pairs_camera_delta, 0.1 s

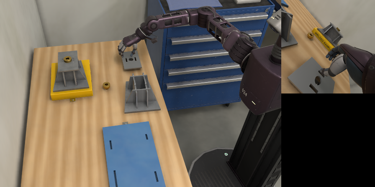R -69 -196 1551, -24 72 65, -90 9 -42, 37, tips 13 15 104, 17 64 105, 3 64 105, -10 65 103, -23 66 92. Base. Camera 1041, 2 -70 -71

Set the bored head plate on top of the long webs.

position x=-6 y=-2 z=+24 rotation rx=-1.7 ry=+5.6 rz=+5.7 grip=+1 thumb thumb_x=+0 thumb_y=-1 thumb_z=+0 index index_x=+0 index_y=+0 index_z=+0 middle middle_x=+0 middle_y=+0 middle_z=+0 ring ring_x=+0 ring_y=+0 ring_z=+0 little little_x=+0 little_y=+0 little_z=+0 | base forward=+0 left=+0 turn_left=+0.0
